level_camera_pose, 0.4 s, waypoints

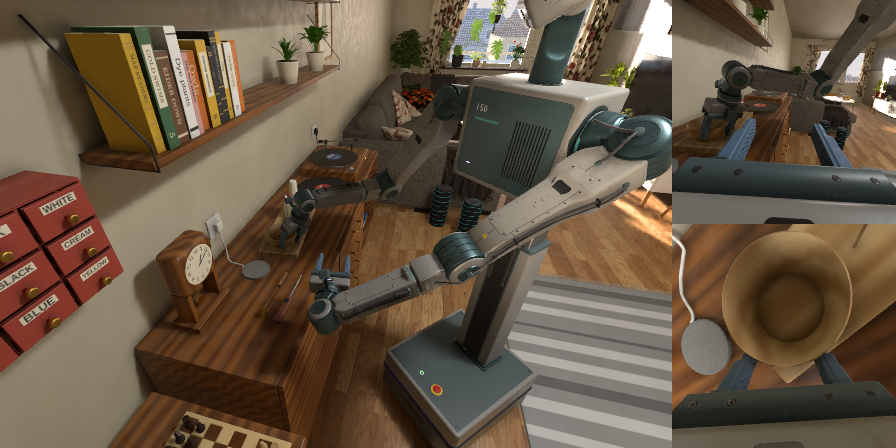R -189 759 1026, -35 93 7, 69 20 70, 70. L -8 617 746, 12 -8 99, 99 2 -12, 70. Camera 817, 0 55 84, 100 1 0
R453690506465593507569520570070 L498654437512492599599502488070

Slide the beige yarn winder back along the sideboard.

R457682503465593508569520570069 L498654437512493599599502488070
